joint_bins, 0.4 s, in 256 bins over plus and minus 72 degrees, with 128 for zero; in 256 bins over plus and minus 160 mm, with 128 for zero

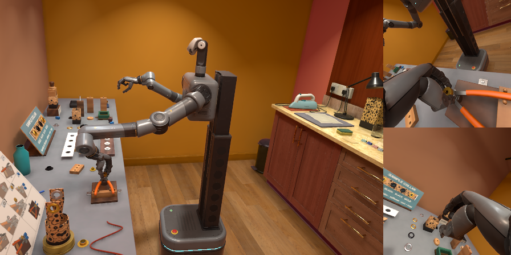R joints -13 44 13 137 16 -56 36, 527 -396 310, 57 -9 -82, 80 -14 58, 26, tips 16 25 124, 25 68 124, 6 68 124, -13 40 66. L joints 53 44 -33 39 89 -108 -124, 570 398 72, 0 0 -100, 55 83 0, 17, tips 19 -30 123, 25 -64 125, 6 -64 124, -14 -43 56. Torso joints 687. Base. Camera 421 1690 809, -19 -92 -34, -98 17 9

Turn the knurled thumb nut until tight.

128 128 128 128 128 128 128 68 128 128 128 128 128 128 128 128 128 128 128 128 126 130 130 132 129 129 133 53 130 145 134 129 117 131 128 118 132 128 128 128 128 128 128 128
